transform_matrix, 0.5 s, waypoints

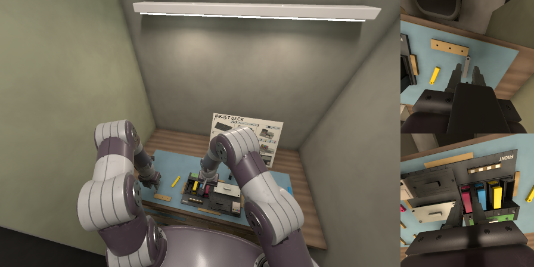R 379 42 82, 0 0 -100, 5 100 0, 25. L 340 330 69, 0 0 -100, -1 100 0, 28. Base. Camera 23 17 836, 70 13 -70, 18 -98 0
right matrix: -0.999 0.045 0.001 0.379 0.045 0.999 -0.004 0.042 -0.001 -0.004 -1.000 0.082; gripper: 0.025
left matrix: -1.000 -0.008 -0.002 0.340 -0.008 1.000 0.001 0.330 0.002 0.001 -1.000 0.069; gripper: 0.028
base: 0.000 0.000 0.000

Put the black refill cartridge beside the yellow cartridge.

right matrix: -0.985 0.174 0.000 0.430 0.174 0.985 -0.001 -0.009 0.000 -0.001 -1.000 0.105; gripper: 0.030
left matrix: -1.000 -0.008 -0.001 0.340 -0.008 1.000 0.001 0.330 0.001 0.001 -1.000 0.069
